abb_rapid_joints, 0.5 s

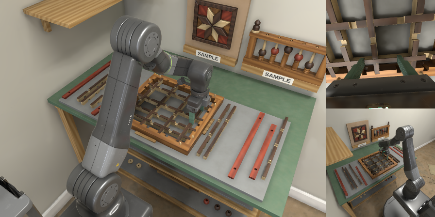R joints 2 41 83 0 56 -92, 574 -86 868, 0 0 -100, 100 0 0, 81. Torso joints 395. Base. Camera -165 -384 1661, 61 39 -69, 53 -85 -1
MoveAbsJ [2.3,40.8,82.7,-0.2,56.4,-91.9], vmax, fine, tool0;
g_MoveTo 81.3;
Set_torso [394.5];
Set_base [0.0,0.0,0.0];

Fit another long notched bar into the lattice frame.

MoveAbsJ [5.8,38.9,78.9,-0.2,62.2,-86.9], vmax, fine, tool0;
Set_base [-0.2,0.0,0.0];
